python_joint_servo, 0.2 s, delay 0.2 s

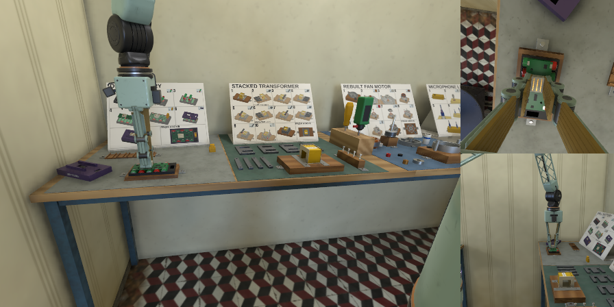R joints -43 53 103 0 24 -47, 605 528 52, 0 0 -100, 100 -1 0, 23. Torso joints 226. Base. Camera -56 375 294, 93 -16 -33, -16 -99 1
arm.servo_j([-0.743, 0.933, 1.794, -0.005, 0.411, -0.814])
arm.gripper.move(0.023)
torso.move(0.226)
base.move(0.000, 0.000, 0.000)

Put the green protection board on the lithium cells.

arm.gripper.move(0.038)
